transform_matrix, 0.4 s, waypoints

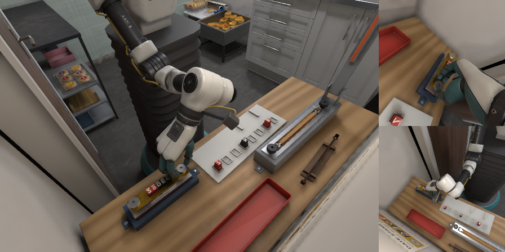R 520 -280 80, -1 0 -100, 8 -100 0, 27, tips 14 25 124, 24 67 125, 6 66 125, -10 43 56, -22 42 51. Base. Camera 786 -418 551, -57 38 -73, 62 78 -8
matrix: 0.997 0.079 -0.006 0.520 0.079 -0.997 0.003 -0.280 -0.006 -0.003 -1.000 0.080; gripper: 0.027; thumb: 0.014 0.025 0.124; index: 0.024 0.067 0.125; middle: 0.006 0.066 0.125; ring: -0.010 0.043 0.056; little: -0.022 0.042 0.051
base: 0.000 0.000 0.000

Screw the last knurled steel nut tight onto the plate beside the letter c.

matrix: 0.606 0.795 -0.002 0.519 0.795 -0.606 0.001 -0.282 0.000 -0.002 -1.000 0.079; gripper: 0.031; thumb: 0.015 0.024 0.124; index: 0.024 0.069 0.125; middle: 0.006 0.071 0.125; ring: -0.010 0.041 0.063; little: -0.021 0.039 0.058
